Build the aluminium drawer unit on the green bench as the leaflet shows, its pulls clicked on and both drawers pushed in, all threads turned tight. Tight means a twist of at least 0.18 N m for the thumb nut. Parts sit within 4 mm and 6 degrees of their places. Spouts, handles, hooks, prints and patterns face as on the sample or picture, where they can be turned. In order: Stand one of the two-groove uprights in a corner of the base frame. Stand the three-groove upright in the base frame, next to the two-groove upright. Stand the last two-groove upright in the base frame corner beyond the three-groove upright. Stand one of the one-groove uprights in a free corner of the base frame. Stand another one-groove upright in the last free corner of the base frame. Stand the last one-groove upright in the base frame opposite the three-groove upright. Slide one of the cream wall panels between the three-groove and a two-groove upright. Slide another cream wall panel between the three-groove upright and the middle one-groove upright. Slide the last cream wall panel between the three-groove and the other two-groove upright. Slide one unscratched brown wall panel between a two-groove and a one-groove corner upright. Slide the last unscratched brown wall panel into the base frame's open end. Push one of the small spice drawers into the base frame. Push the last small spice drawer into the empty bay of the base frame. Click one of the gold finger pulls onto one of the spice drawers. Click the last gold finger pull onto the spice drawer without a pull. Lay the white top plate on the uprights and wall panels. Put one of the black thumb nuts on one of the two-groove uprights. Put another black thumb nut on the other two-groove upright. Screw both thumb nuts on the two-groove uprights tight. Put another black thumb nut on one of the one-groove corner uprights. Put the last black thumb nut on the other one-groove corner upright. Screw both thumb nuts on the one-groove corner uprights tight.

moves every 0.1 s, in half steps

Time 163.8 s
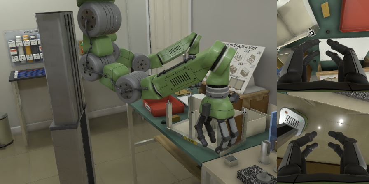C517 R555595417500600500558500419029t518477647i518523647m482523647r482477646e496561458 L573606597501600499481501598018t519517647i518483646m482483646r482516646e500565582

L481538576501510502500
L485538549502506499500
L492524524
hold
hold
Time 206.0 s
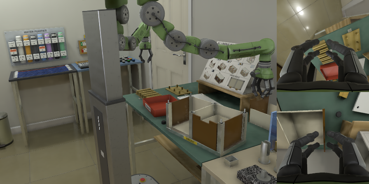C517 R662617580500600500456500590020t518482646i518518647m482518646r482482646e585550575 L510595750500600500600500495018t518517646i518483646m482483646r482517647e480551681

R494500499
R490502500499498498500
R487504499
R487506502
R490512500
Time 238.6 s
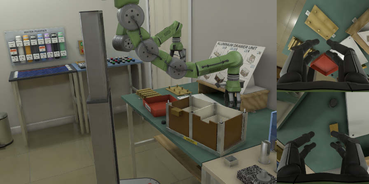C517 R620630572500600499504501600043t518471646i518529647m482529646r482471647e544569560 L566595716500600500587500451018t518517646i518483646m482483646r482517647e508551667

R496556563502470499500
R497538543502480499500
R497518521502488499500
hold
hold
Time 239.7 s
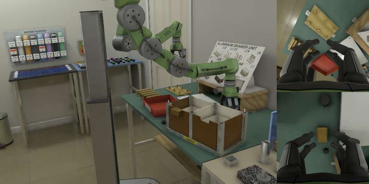C517 R620641584500600500483500599043t518471646i518529647m482529646r482471647e546569565 L566595716500600500587500451018t518517646i518483646m482483646r482517647e508551667

hold
R498502497
R497508495
R497516495
R495522496500502500500
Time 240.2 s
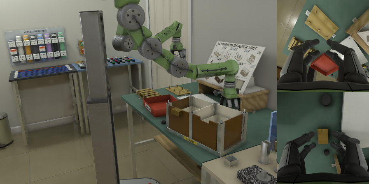C517 R620643584500600500483500599043t518471646i518529647m482529646r482471647e546569564 L566595716500600500587500451018t518517646i518483646m482483646r482517647e508551667

R496524498
R496524498
R499516498
Rt500502500i500497500m500497500r500503500
R499502498t500508500i500492500m500492500r500509500
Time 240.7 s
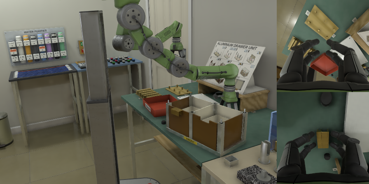C517 R620648584500600500484500599040t518472646i518528647m482528646r482472647e546569565 L566595716500600500587500451018t518517646i518483646m482483646r482517647e508551667

R499502498t500503500i500498500m500498500r500502500
Rt500510498i500485496m500486496r500515496
R499500498t500502500i500498500m500498500r500503500
Rt500500501r500501500
R498496497t500514495i500480493m500480493r500521492
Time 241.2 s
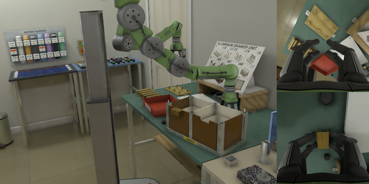C517 R620648584500600500484500599030t518477647i518523646m482524646r482478647e547569565 L566595716500600500587500451018t518517646i518483646m482483646r482517647e508551667

R496490498t500528487i500461480m500461480r500539479
R499484498t500534481i500453469m500453470r500547469
R497480499i500454470r500546470
R496480498
R496484498r500545471
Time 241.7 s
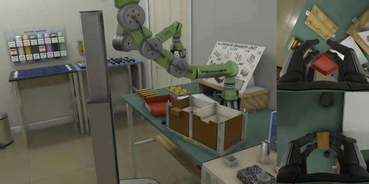C517 R620645584500600500484500599025t518480645i518521646m482521646r482480645e546569564 L566595716500600500587500451018t518517646i518483646m482483646r482517647e508551667

R498486497500498500500t500532483
R489478488501490502500
R483464478500482500500
R473440463500470500500
R462420451500458500500
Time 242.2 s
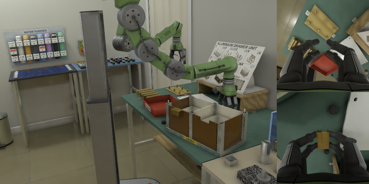C517 R616635579500600500468500595025t518480645i518521646m482521646r482480645e541572562 L566595716500600500587500451018t518517646i518483646m482483646r482517647e508551667

R456404438500448500500
R451398434501444502500
R449398431499440503500
R445408426498436501500
R441430419498430501500
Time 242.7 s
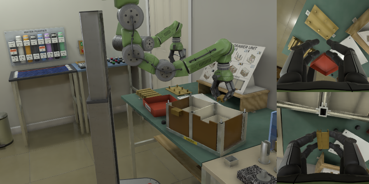C517 R603610561501600501424501566025t518480645i518521646m482521646r482480645e529570555 L566595716500600500587500451018t518517646i518483646m482483646r482517647e509551667

R435450411499422503500
R428474401498416504500
R422490396498410501500
R421498394498408501500
R421498394498408501500
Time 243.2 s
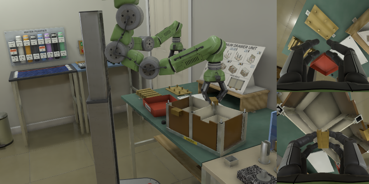C517 R584605536501600501400501495025t518480645i518521646m482521645r482480645e512565548 L566595715500600500587500451018t518517646i518483646m482483646r482517647e509551667

R426500401498412501500
R433500412498422501500
R449500431498440501500
R464500450498458501500
R480502475498476501500
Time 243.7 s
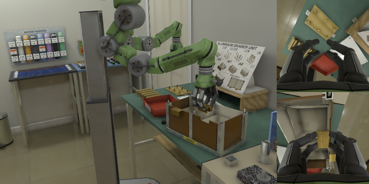C517 R571605518500600501418501443025t518480645i518521646m482521645r482480645e502560547 L566595715500600500587500451018t518517646i518483646m482483646r482517647e509551667

R492500488
R498500497498498501500
hold
hold
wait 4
R497500502
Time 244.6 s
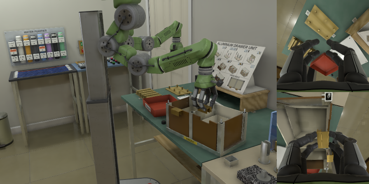C517 R571605517500600500419500441025t518480645i518521646m482521645r482480645e502560547 L566595715500600500587500451018t518517646i518483646m482483646r482517647e509551667

hold
hold
hold
Re503510498 Le500498500
hold
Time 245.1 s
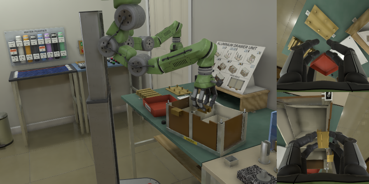C517 R570606518500600500419500442025t518480645i518521646m482521645r482480645e502560547 L566595715500600500587500451018t518517646i518483646m482483646r482517647e509551667

hold
hold
hold
B499499500
B496491500
B490481500
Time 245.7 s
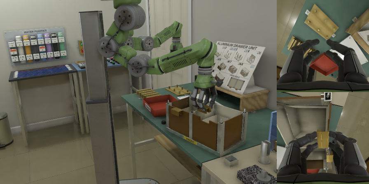C517 R570605517500600500419500442025t518480645i518521646m482521645r482480645e501561546 L565596714500600500587500451018t518517646i518483646m482483646r482517647e508551666

B487475500
B489479500
hold
hold
hold
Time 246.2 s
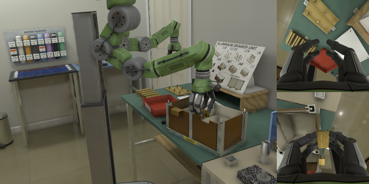C517 R566606506500600501419501442025t518480645i518521646m482521645r482480645e498561537 L561594704500600501587500451018t518517646i518483646m482483646r482517647e505551658

hold
R502498506
hold
hold
Rt500531483i500454469m500454470r500545472
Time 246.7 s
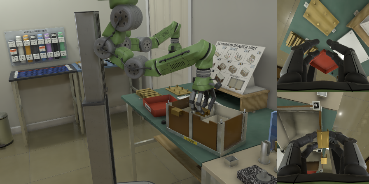C517 R566605509500600500419500442025t518480645i518521646m482521645r482480645e498561538 L562595706500600500587500451018t518517646i518483646m482483646r482517647e505551658

hold
hold
R502504506
R501512504
R500518500
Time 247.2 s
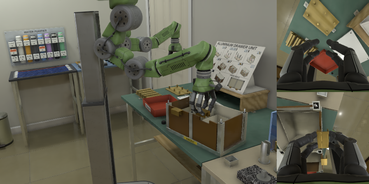C517 R567607509500600500419500442025t518480645i518521645m482521645r482480645e498562538 L562595707500600500587500451018t518517646i518483646m482483646r482517647e505551658

R498518497
R498512497
R499508498
hold
hold
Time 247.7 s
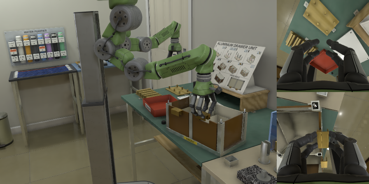C517 R567610509500600500419500442025t518480645i518521645m482521645r482480645e498563538 L562595706500600500587500451018t518517646i518483646m482483646r482517647e505551658

hold
R497498499
hold
hold
hold
hold
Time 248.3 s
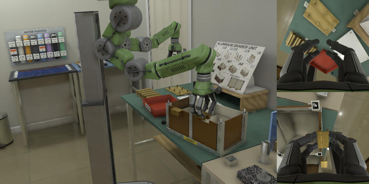C517 R567610509500600500419500442025t518480645i518521645m482521645r482480645e498563538 L562595706500600500587500451018t518517646i518483646m482483646r482517647e505551658

R497502499509502506500
R497506499515504512500
R497512499514504510500
R499516498508502504500
R498514497505502504500
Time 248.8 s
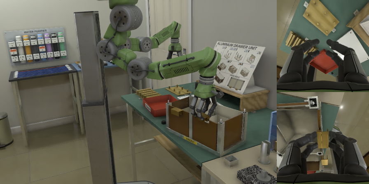C517 R567612509494599508418500443025t518480645i518521645m482521645r482480645e502562536 L562595706500600500587500451018t518517646i518483646m482483646r482517647e505551658

R498510497504500502500
R499508496
R501504494
R501502494499500498500
R499502496496500498500
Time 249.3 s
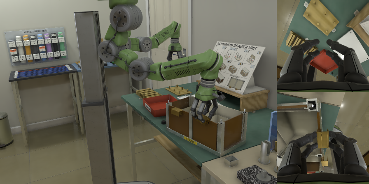C517 R567614508493599511418500443025t518480645i518521645m482521645r482480645e503563535 L562595707500600500587500451018t518517646i518483646m482483646r482517647e505551658

R497504499491500494500
R495508503487500492500
R494510506486500490500
R494510506489500491500
R495506503494500494500
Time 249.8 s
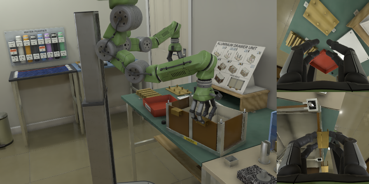C517 R567616508500600501417500444025t518480645i518521645m482521645r482480645e498566538 L562595706500600500587500451018t518517646i518483646m482483646r482517647e505551658

hold
hold
R498504501
R497506499
R497512499
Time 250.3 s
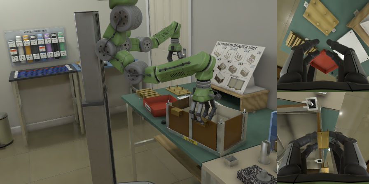C517 R567617509500600500417500444025t518480645i518521645m482521645r482480645e497567538 L562595706500600500587500451018t518517646i518483646m482483646r482517647e505551658

R497518499
R497524499
R497530499
R497532499t500532483i500455471m500455472r500545471
R497534499
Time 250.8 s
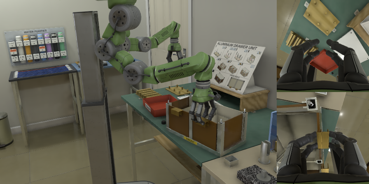C517 R567618509502600499417501444025t518480645i518521645m482521645r482480645e497568538 L561595707500600500587500451018t518517646i518483646m482483646r482517647e505551658

hold
R496532501
R496522501
R497512499 L504498495
R497502499
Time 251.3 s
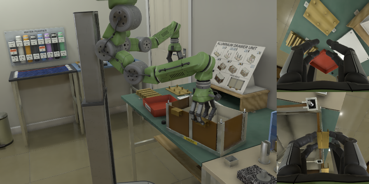C517 R567617509501600500417501444025t518480645i518521645m482521645r482480645e497568538 L562595707500600500587500451018t518517646i518483646m482483646r482517647e505551658

R496494501
R496492501
R497490499
hold
hold
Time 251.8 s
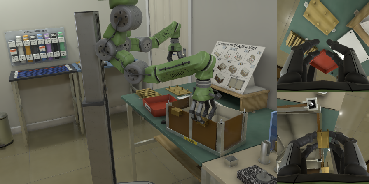C517 R567616509500600500417500444025t518480645i518521645m482521645r482480645e497567538 L562595706500600500587500451018t518517646i518483646m482483646r482517647e505551658

hold
hold
R499502498500498500500t500530485i500457475m500458475r500543474
R499504498503496501500t500525488i500463481m500464481r500537480
R497506499503496501500t500521491i500468485m500468485r500533484
R497506499503496501500t500515494i500476491m500476491r500524490
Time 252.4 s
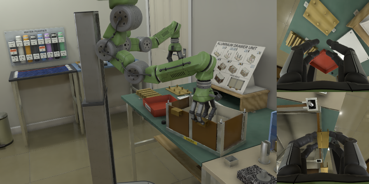C517 R567617508499600501418500443025t518480645i518521645m482521645r482480645e497567538 L562595706500600500587500451018t518517646i518483646m482483646r482517647e505551658

Rt500505499i500491498m500491498r500509498
R497504499t500499500i500499500m500499500r500501500
Ri500501500m500501500r500500499
R497500499t500499499m500501499r500499499
R497490499t500498500i500501500m500502500r500499500
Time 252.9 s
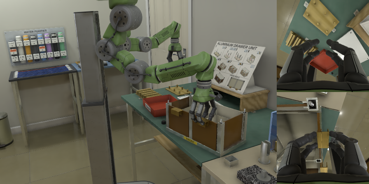C517 R567617508499600501419500441031t518477645i518524646m482524646r482477646e498567538 L562595706500600500587500451018t518517646i518483646m482483646r482517647e505551658

R498478501t500496500i500503500m500503500r500497500
R502466513500508500500m500503500
R504460531501516502500t500499500m500502500
R513464559504530502500t500493501i500508500m500508500r500491500
R520474583506544501500t500487501i500513500m500513500r500486500
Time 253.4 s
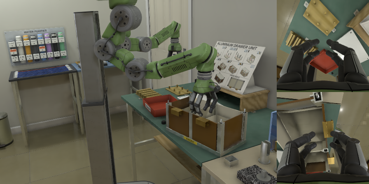C517 R569609517499600503411500455044t518470646i518530646m482530646r482471646e499564538 L562595706500600500587500451018t518517646i518483646m482483646r482517647e505551658

R528482606507558503500t500482501i500518501m500518501r500481501
R531488621506566506500t500481501i500519501m500519501r500481501e521502510
R533492627507570507500t500482500i500519500m500519500r500481500e528496513
R532494630507572507500t500482500i500518500m500519500r500481500e533494516
R532494630507572507500t500485500i500515500m500515500r500484500e539496519
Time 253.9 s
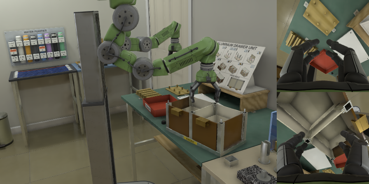C517 R577606546497600508400496507096t518443647i518556647m482556647r482444647e504564541 L562595706500600500587500451018t518517646i518483646m482483646r482517647e505551658

R532492630507570507500e546498525
R533494627508570509500
R532500626507570510500
R533516620507566510500
R530536612507560510500
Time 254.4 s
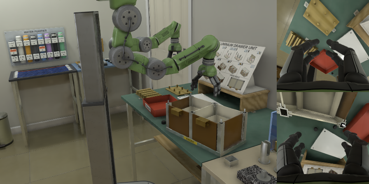C517 R586608582495599515427486567115t518434647i518565647m482565647r482435647e517566550 L562595707500600500587500451018t518517646i518483646m482483646r482517647e505551658

R528560602507556510500
R524578592506552508500
R521590585504548507500
R519592579504542507500
R516580564504536507500
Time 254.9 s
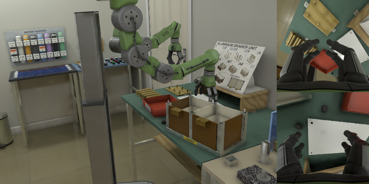C517 R592629605493598519462480590115t518434647i518565647m482565647r482435647e526574559 L562595707500600500587500451018t518517646i518483646m482483646r482517647e504551658

R514562549505528504500
R509540528503518501500
R505520514502510499500
R501506502
hold
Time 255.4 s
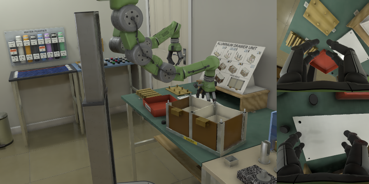C517 R594636611494598521474478594115t518434647i518565647m482565647r482434647e529574562 L562595707500600500587500451018t518517646i518483646m482483646r482517647e504551658

hold
hold
R499500498
hold
hold
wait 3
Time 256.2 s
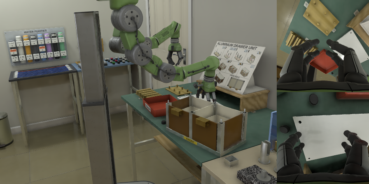C517 R594636611494598521474478594115t518434647i518565647m482565647r482434647e529575562 L562595707500600500587500451018t518517646i518483646m482483646r482517647e504551658

R498498497
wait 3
B503498500
B512494500
R501498497 B523489500
B528487500
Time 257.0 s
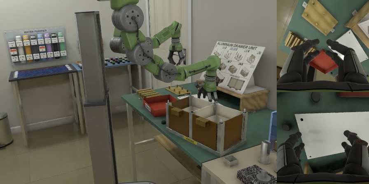C517 R597636609495598521474478594115t518434647i518565647m482565647r482434647e534575560 L565595705501600500587499452018t518517646i518483646m482483646r482517647e509551656

B523489500
R505502497501500502500
hold
hold
hold
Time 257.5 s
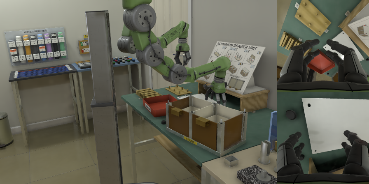C517 R605636606494597522474477594115t518434647i518565647m482565647r482434647e539575557 L573595702500600501587501451018t518517646i518483646m482483646r482517647e515551653

R496498501
hold
hold
hold
hold
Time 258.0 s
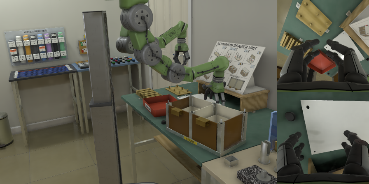C517 R606637606493597521474478594115t518434647i518565647m482565647r482434647e540574558 L573595702500600500587501451018t518517646i518483646m482483646r482517647e515551654

hold
R493496500 L492496498
L498502494500490500500
Re506496501 L505510487497478499500t500504500i500497500m500496500r500503500e507522503
R503502498 L513518477497460499500t500509500i500491500m500491500r500509500
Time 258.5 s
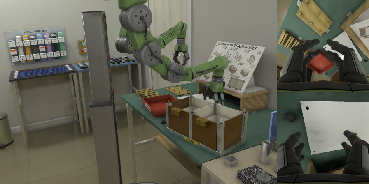C517 R605636607494598521474478594115t518434647i518565647m482565647r482434647e540574558 L572596701500600499591500458019t518518646i518482647m482483646r482517647e515553654

R502502499 L515526468494442499500t500514500i500486500m500486500r500514500
L516532460493424500500t500516500i500483500m500483500r500517500
R497498499 L516536456491414501500t500517500i500482500m500482500r500518500
L516538453489410502500t500517500i500482500m500482500r500519500e502532489
L517538454489408502500t500517500i500482500m500481500r500519500
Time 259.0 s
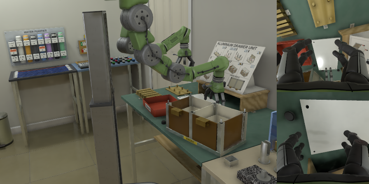C517 R605637607494597521474478594115t518434647i518565647m482565647r482434647e540574558 L577604693501600494599500515062t518539646i518462647m482462647r482538647e516562652

L519540453489408505500t500517500i500482500m500481500r500519500
L522540454490408507500t500517501i500482500m500482500r500518500
L521542452488408508500t500513500i500487499m500487499
L519546453488408508500r500507499
L518556452487408509500i500497500m500497500
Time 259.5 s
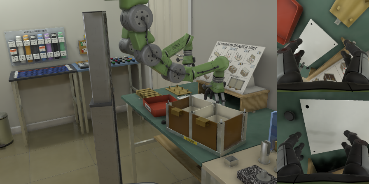C517 R605637607494597521474478594115t518434647i518565647m482565647r482434647e540574558 L583615681503599487556509582112t518565647i518437647m482436647r482564647e517573650

L517566454486410512500m500499500
L517574457487416513500
L516574463491426511500
L511560471493444507500
L505542479493462504500
